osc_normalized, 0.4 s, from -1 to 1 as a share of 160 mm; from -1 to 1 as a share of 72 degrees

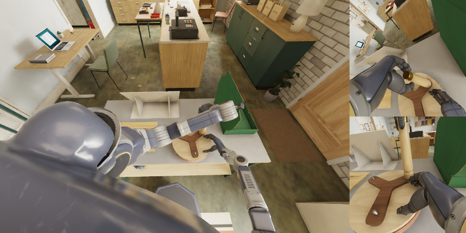R 479 31 81, -17 69 -70, 91 38 15, 87, tips 16 -3 125, 21 98 125, 4 99 125, -12 99 122, -28 99 105. L 552 90 257, 1 -1 -100, -66 -75 0, 33, tips 14 -23 124, 24 -70 125, 6 -70 125, -10 -40 66, -22 -39 60. Base. Head 32 54. Camera 117 38 826, 49 31 -82, 53 -85 -1

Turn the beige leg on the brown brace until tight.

[0.002, -0.003, 0.000, 0.000, 0.000, 0.000, -0.72, 0.006, -0.001, 0.006, 0.000, 0.000, 0.000, 0.000, 0.000, 0.000, 0.001, 0.008, -0.001, 0.000, 0.000, 0.000, 0.003, -0.007, -0.001, 0.005, 0.003, 0.317, 0.32, 0.000, 0.000, 0.000, 0.000, 0.000, 0.000, 0.000, 0.000, 0.000, 0.000, 0.000, 0.000, 0.000, 0.000, 0.000, 0.000, 0.000, 0.000, 0.000, 0.000]
